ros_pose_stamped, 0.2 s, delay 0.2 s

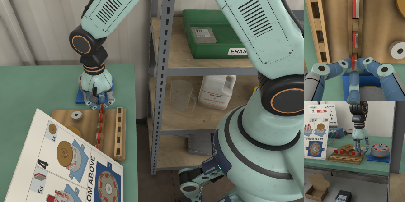R 445 -148 35, 0 1 -100, 87 -50 -1, 11, tips 0 -11 147, 9 6 147, -17 10 146. Base. Camera 336 367 584, -8 -69 -72, -100 8 4
pose: {position: {x: 0.4446, y: -0.1479, z: 0.0354}, orientation: {x: -0.866, y: -0.500, z: 0.000, w: 0.003}}
gripper: {position: 0.0110}
thumb: {thumb_x: 0.0000, thumb_y: -0.0107, thumb_z: 0.1465}
index: {index_x: 0.0088, index_y: 0.0060, index_z: 0.1475}
middle: {middle_x: -0.0166, middle_y: 0.0097, middle_z: 0.1463}
base: {forward: 0.0000, left: 0.0000, turn_left: 0.000}

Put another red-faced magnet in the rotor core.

pose: {position: {x: 0.4468, y: -0.1510, z: 0.0764}, orientation: {x: -0.866, y: -0.500, z: 0.000, w: 0.003}}
gripper: {position: 0.0000}
thumb: {thumb_x: 0.0000, thumb_y: -0.0028, thumb_z: 0.1424}
index: {index_x: -0.0005, index_y: -0.0037, index_z: 0.1409}
middle: {middle_x: -0.0169, middle_y: 0.0099, middle_z: 0.1464}
base: {forward: -0.0002, left: -0.0001, turn_left: 0.000}
